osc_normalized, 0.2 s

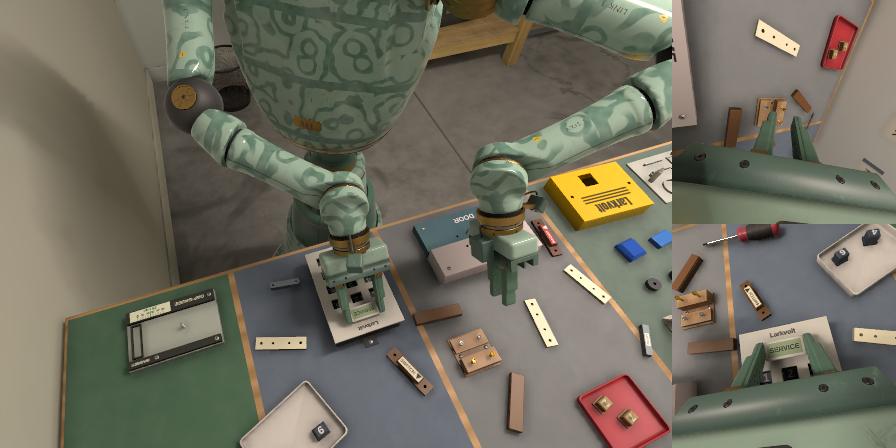R 427 217 60, 47 38 -80, 63 -77 1, 52. L 343 430 121, 44 35 -82, 65 51 57, 21. Base. Camera 704 267 738, -53 -20 -83, -35 94 0

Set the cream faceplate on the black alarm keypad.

[-0.002, 0.000, -0.023, 0.000, 0.000, 0.000, 0.23, 0.000, 0.000, 0.000, 0.000, 0.000, 0.000, 0.61, 0.000, 0.000, 0.000]
